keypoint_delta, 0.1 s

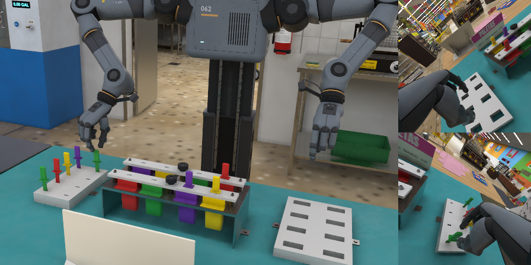R -304 500 1189, 1 100 -1, -69 0 -72, 8, tips 17 29 123, 25 64 125, 6 43 75, -13 40 66. L 339 425 1024, 0 100 -1, 32 1 95, 26, tips 17 -17 123, 26 -76 125, 6 -43 74, -13 -40 67. Base. Camera 622, 1 35 94, 100 -4 0

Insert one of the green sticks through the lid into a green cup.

R500516499497500496503500502t500501500i500498500m500500500r500501499 L500500500502500504499500495t500500500i499500500m500500499r500500500 B500500500
